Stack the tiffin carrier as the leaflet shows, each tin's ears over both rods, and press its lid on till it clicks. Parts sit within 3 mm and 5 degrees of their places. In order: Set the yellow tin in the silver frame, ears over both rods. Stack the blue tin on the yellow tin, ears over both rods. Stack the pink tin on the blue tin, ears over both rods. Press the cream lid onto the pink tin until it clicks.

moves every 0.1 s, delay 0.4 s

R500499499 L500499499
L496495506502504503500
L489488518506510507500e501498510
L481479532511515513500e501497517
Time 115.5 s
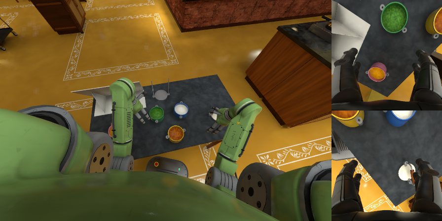C561 R574660322486596524529481594126t518426647i518574647m482574647r482426647e553628242 L460649332501599515567511426126t518574647i518426647m482426647r482574647e455625255

L475469543515519518500e502498523
L471460548516521522500
L469454548517520525500
L469450545517518528500
L470446542516517529500
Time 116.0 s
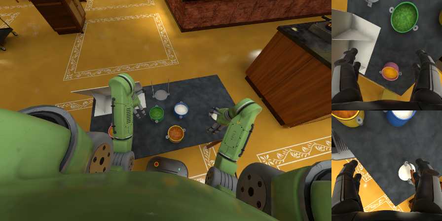C561 R574660322486596524529481594126t518426647i518574647m482574647r482426647e553628242 L455644339494597523555523420126t518574647i518426647m482426647r482574647e455624260

L472442538515515530500
L473439534515513531500
L476437529514511533500
L478433525514509535500
L480431520513507537500
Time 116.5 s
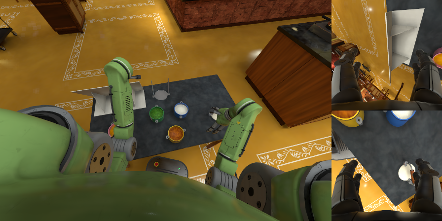C561 R574660322486596524529481594126t518426647i518574647m482574647r482426647e553628242 L439620364468577554507559420126t518574647i518426647m482426647r482574647e456623273

L481430514513505537500
L477430505511501538500
L471432496510496538500e495500504
L467435487508491538500
L465437480506488538500
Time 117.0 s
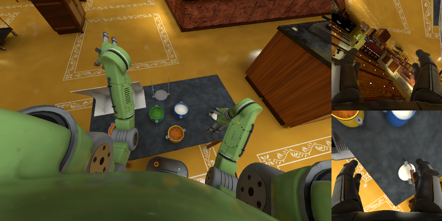C561 R574659322486596524529481594126t518426647i518574647m482574647r482426647e553628241 L425582381444531577450562439126t518574647i518426647m482426647r482574647e456622283

L467440475504485538500
L471444472502484537500
L477448471500483536500
R500500499 L483451471499482536500
L489455473497481536500
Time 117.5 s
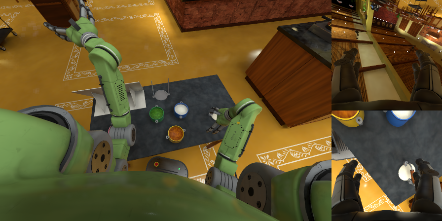C561 R574660322486596524529481594126t518426647i518574647m482574647r482426647e553628241 L408547377433479571426525437126t518574647i518426647m482426647r482574647e454622287

L495460476495481536500
Re500501500 L501465480493481535500e490495493
L507470485492482535500
L514475492491483535500
L521482499489485536500
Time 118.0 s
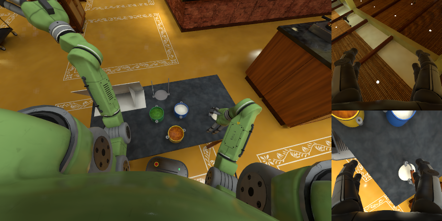C561 R574660322486596524529481594126t518426647i518574647m482574647r482426647e553628241 L399520363441439552448479417126t518574647i518426647m482426647r482574647e448622288

L527488506488487536500
L532495512488490537500
L534505520487491537500e496490497
L531517528485492537500e491499507
L524529535484493536500e488501511
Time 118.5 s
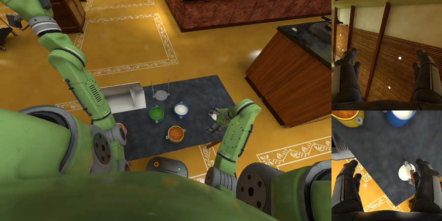C561 R574661322486596524529481594126t518426647i518574647m482574647r482426647e553629241 L407508360472419551499447415126t518574647i518426647m482426647r482574647e445618282

L519539539483493536500e488499511
L513548540483494535500e487498512
L508555540482496535500e486496513
L503560537482499534500e484494514
L499564535482501532500e484494516
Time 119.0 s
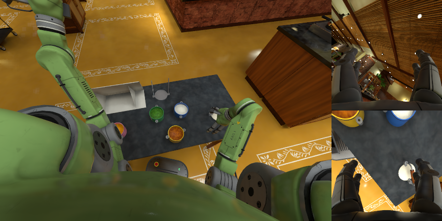C561 R574659322486596524529481594126t518426647i518574647m482574647r482426647e553628242 L423514374514430570549444433126t518574647i518426647m482426647r482574647e442612281

L494566531482503530500
L491568527482504529500
L488569522483507528500
L486569518483509526500
L485569512483512526500
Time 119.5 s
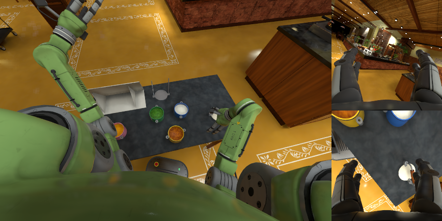C561 R574660322486596524529481594126t518426647i518574647m482574647r482426647e553629242 L427542393539466585578463449126t518574647i518426647m482426647r482574647e435611288

L483570506483516526500
L483568499484520525500
L483564492484523523500
L485551489487522520500
L489534488491518514500
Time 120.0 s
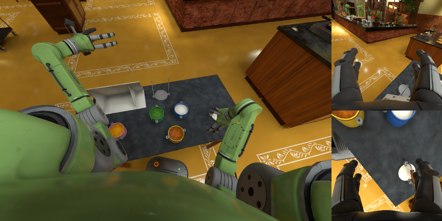C561 R574660322486596524529481594126t518426647i518574647m482574647r482426647e554629242 L420584405558520579581491443126t518574647i518426647m482426647r482574647e426605298

L495518490494512508500
L499506494497505504500
L501500497
hold
hold
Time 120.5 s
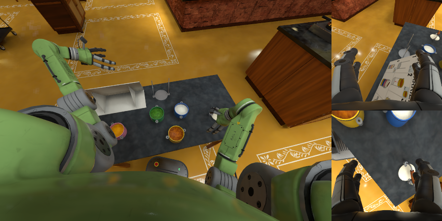C561 R574660321486596524529481594126t518426647i518574647m482574647r482426647e554629241 L413612401568554549559500419126t518574647i518426647m482426647r482574647e416594309

hold
hold
L502498498
hold
hold
hold
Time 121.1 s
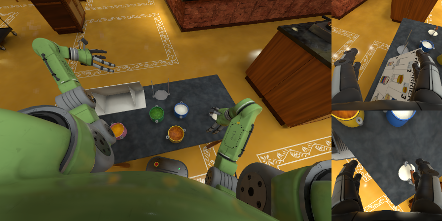C561 R574660322486596524529481594126t518426647i518574647m482574647r482426647e554629241 L413614400569557545555500416126t518574647i518426647m482426647r482574647e415592311

hold
B500498503
B501492511
B502484523
B503475535
B504467545
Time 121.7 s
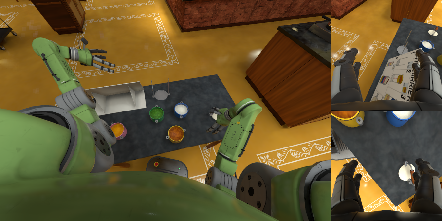C561 R574660322486596524529481594126t518426647i518574647m482574647r482426647e554629241 L413613400569557545555500416126t518574647i518426647m482426647r482574647e415592311

B505460554
B506455562
L501499499 B508450570
B509447575
B510444580
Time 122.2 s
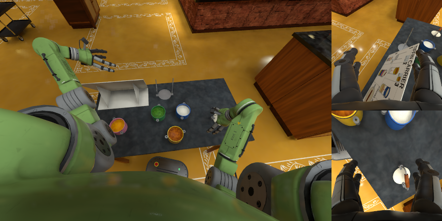C561 R575660321487596524529481594126t518426647i518574647m482574647r482426647e553629241 L414613400569557545555500416126t518574647i518426647m482426647r482574647e416592312

B510443581
B510442582
B509443580
B508446576
B508449572
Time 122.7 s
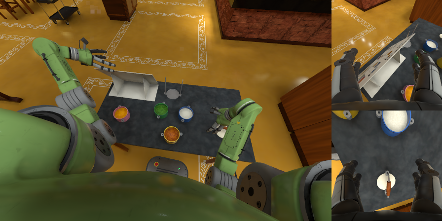C561 R575660322487596524529481594126t518426647i518574647m482574647r482426647e551629241 L413613400569557545555500416126t518574647i518426647m482426647r482574647e415592314

B507454565
B506459557
B505466548
B503473538
B502481527
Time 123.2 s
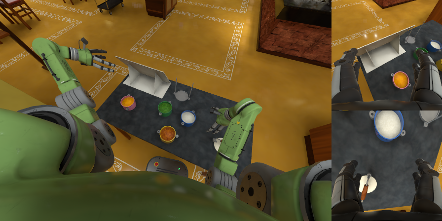C561 R574660322486596524529481594126t518426647i518574647m482574647r482426647e551629241 L413613400569557545555500416126t518574647i518426647m482426647r482574647e414592314

B501489515
hold
hold
hold
hold
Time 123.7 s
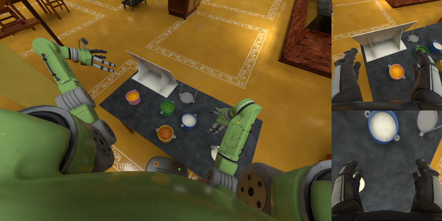C561 R574660322486596524529481594126t518426647i518574647m482574647r482426647e552629241 L412613400568557545555500417126t518574647i518426647m482426647r482574647e414592311

hold
hold
hold
hold
hold
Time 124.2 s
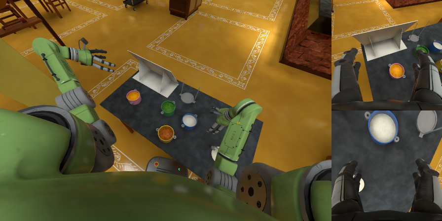C561 R574660321487596524529481594126t518426647i518574647m482574647r482426647e554629241 L413614400569557545555500416126t518574647i518426647m482426647r482574647e416592310

R509499505502495494500 L505501495500497500500
R520498512505488487500 L512503489500494500500
R531494519507482479500 L520506483500491500500
R538490524507478474500 L525507480500489500500
R540486528507476471500 L526508478500489500500
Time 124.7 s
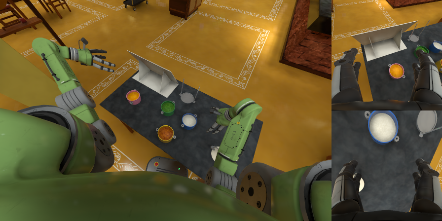C561 R574660322487596524529480594126t518426647i518574647m482574647r482426647e554629241 L413613400568557545555500417126t518574647i518426647m482426647r482574647e415592311

R539482530507476469500 L524507479500489500500
R536476532507476467500 L519506484500491499500
R533471532507477467500 L513504489500494499500
R529466532506478466500 L506502494
R525463532506479465500
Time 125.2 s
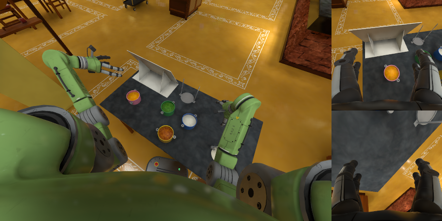C561 R592655335516592535482468593126t518426647i518574647m482574647r482426647e555629247 L423617391558558557570500428126t518574647i518426647m482426647r482574647e426606298

R520459531505479465500
R517456529505481464500
R514453525505483463500 L501499498
R510450522504485462500
R506448519503487461500
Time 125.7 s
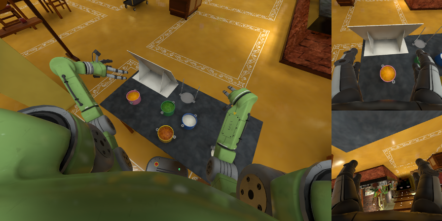C561 R609638352547568557432486572126t518426647i518574647m482574647r482426647e557630252 L427619388554557562575500434126t518574647i518426647m482426647r482574647e433611290

R503447516503489461500
R498448513502490460500e499500501
R492448512501492460500e499500501
R486449510501493460500e499500502
R481451508501493460500e499501502
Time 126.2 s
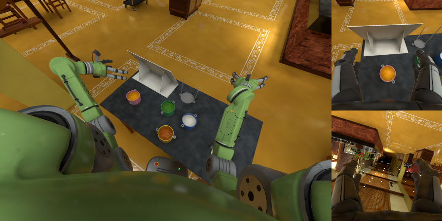C561 R615612366561528575421535551126t518426647i518574647m482574647r482426647e557632254 L427619388554557561575500434126t518574647i518426647m482426647r482574647e433611290

R475454507501494459500e499500501
R470458506500495459500e499498499 Le500500501
R465462505500495459500
R461467504500495460500
R458474502500496460500
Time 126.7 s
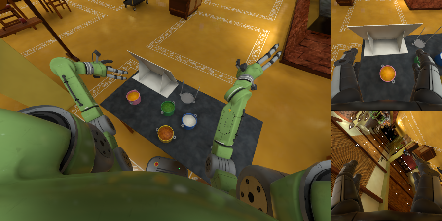C561 R609588372556489582452577542126t518426647i518574647m482574647r482426647e557632255 L427619388554557561575500434126t518574647i518426647m482426647r482574647e433611289

R456481501500496461500
R452497499499495461500
R448514497497495461500e496481483 Le500499501
R447536494494494462500e496504484
R452551492492494464500
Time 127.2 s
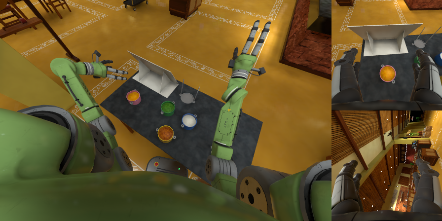C561 R588568375526457587519590539126t518426647i518574647m482574647r482426647e556628253 L427620388554557561575500434126t518574647i518426647m482426647r482574647e433612289

R457560488492493468500
R460565483492493472500 L501500499
R464565478491492475500
R466565474491492476500
R469565470491492478500
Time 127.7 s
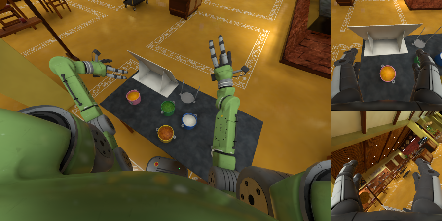C561 R561582374489460591569563536126t518426647i518574647m482574647r482426647e553618243 L427618388554557561575500434126t518574647i518426647m482426647r482574647e433610289

R471564467491492480500
R473563464491491481500
R474561460491490482500
R476558456491490483500
R477557453491490484500
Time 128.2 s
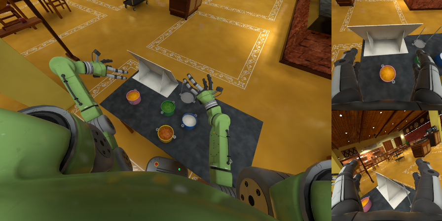C561 R542616362465485593586535538126t518426647i518574647m482574647r482426647e550621229 L427619388554557561575500434126t518574647i518426647m482426647r482574647e434610290

R478554449491489484500
R479551446491488484500
R481549443491488485500
R482546441490488486500
R484541439490487487500
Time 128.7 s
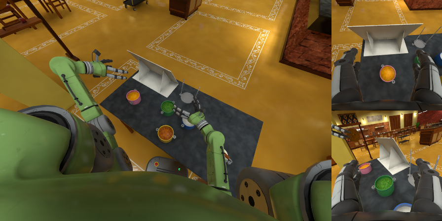C561 R529648340450513586586514548126t518426647i518574647m482574647r482426647e548620214 L428619388554557561575500434126t518574647i518426647m482426647r482574647e433610290

R486536440491487488500
R489528449492489491500
R492519462494492493500
R496510479496495496500
R499504492
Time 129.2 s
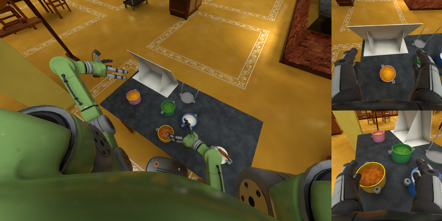C561 R519672309440540569576501565126t518426647i518574647m482574647r482426647e545621196 L428619388554557561575500434126t518574647i518426647m482426647r482574647e433610290

Re499515494
Re500515494
hold
hold
R494505505
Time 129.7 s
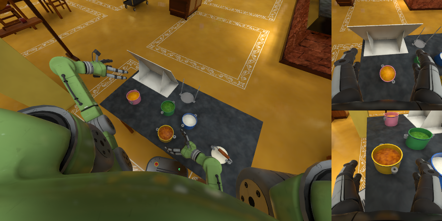C561 R516680296438550560569500572126t518426647i518574647m482574647r482426647e544619188 L428618388554557561575500434126t518574647i518426647m482426647r482574647e433610290

R488512511
R484516515501500500500
R483517517
R483517517
R484517516
R487514512
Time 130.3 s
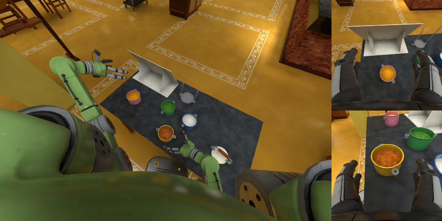C561 R513682298438550560569500572126t518426647i518574647m482574647r482426647e551622190 L428619388554557561575500434126t518574647i518426647m482426647r482574647e434610290

R490509508
R495504504
R499501501
hold
hold
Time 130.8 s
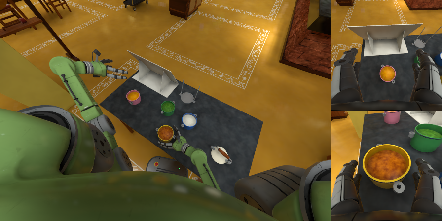C561 R505691307438550560569500572126t518426647i518574647m482574647r482426647e562629201 L427619388554557561575500434126t518574647i518426647m482426647r482574647e433610290

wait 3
R501499498
Re500511495
hold
hold
Rt500506500i500495500m500495500r500505500
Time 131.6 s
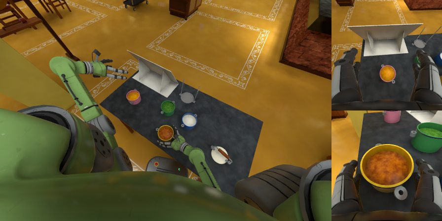C561 R503692308438550560569499572126t518426647i518574647m482574647r482426647e563630203 L428619388554557561575500434126t518574647i518426647m482426647r482574647e433610290

Rt500511500i500489500m500489500r500511500
Rt500511500i500489500m500489500r500511500
Rt500509500i500489500m500489500r500511500
Rt500506500i500489500m500489500r500511500
Ri500502500m500490500r500510500
Rt500509502i500479502m500481501r500519501
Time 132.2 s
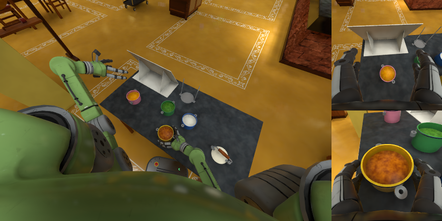C561 R503692308438550560569499572114t518435647i518565647m482565647r482435647e563630202 L428619388554557561575500434126t518574647i518426647m482426647r482574647e433610290

Rt500526503i500455498m500458498r500542498
Rt500539499i500437489m500440489r500559489
Rt500539498m500442489
Ri500440489r500559488
Rm500444489
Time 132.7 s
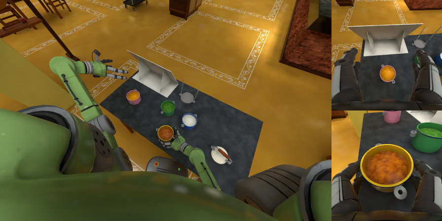C561 R503692308438550560569500572104t518440647i518560647m482557647r482443647e563630202 L428619388554557561575500434126t518574647i518426647m482426647r482574647e433610290

Rt500539498
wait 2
R501490501
R503479505e496498496
R509468517501501501500e488500500
R516465526500502501500e480502507
R520463535501503500500
R522466538501503500500
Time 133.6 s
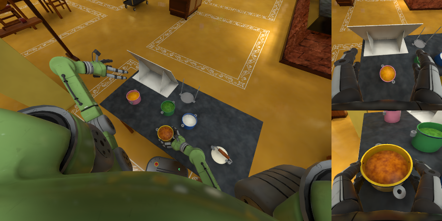C561 R504691308438551560569500572102t518440648i518558648m482556647r482443647e563629202 L428619388554557561575500434126t518574647i518426647m482426647r482574647e433610290

R523467540501503500500
R524467540500503500500
R524468540500503500500
R524469540500503500500
R524470540501503500500
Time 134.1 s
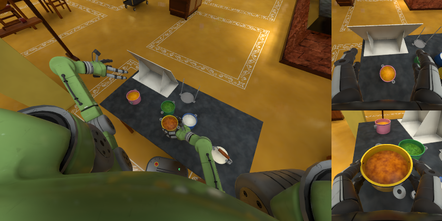C561 R510676320440550562571500570102t518440648i518558648m482556647r482443647e554630207 L428618388554557561575500434126t518574647i518426647m482426647r482574647e434610290

R524470540501503500500
R524472541501504500500
R524472541500504500500
R525473541500503500500
R525473541501503500500
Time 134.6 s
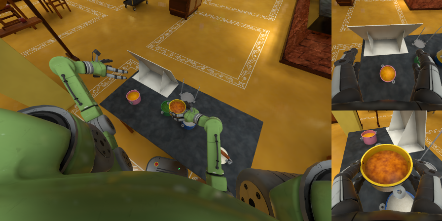C561 R524659344443550565575500566102t518440648i518558647m482556647r482443647e551633227 L428618388554557561575500434126t518574647i518426647m482426647r482574647e433610289

R526475542501504500500
R526478542501504500500
R525482542500503500500
R523487539500503500500
R519494530501503499500
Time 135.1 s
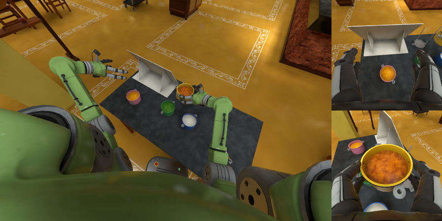C561 R535647364445550567578500563102t518440648i518558647m482556647r482443647e555630250 L427618388554557561575500434126t518574647i518426647m482426647r482574647e433610289

R513500519501503499500
R507502508
hold
hold
hold
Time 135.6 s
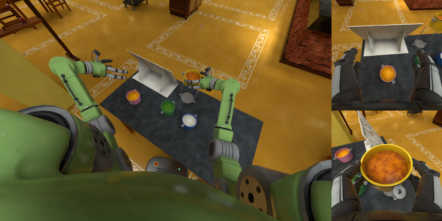C561 R548638387449550570581500559102t518440648i518558647m482556647r482443647e561624270 L427619387554558561575500434126t518574647i518426647m482426647r482574647e433610289

R500498499
hold
R501504499
R501514499501499501500
R501522499501498501500
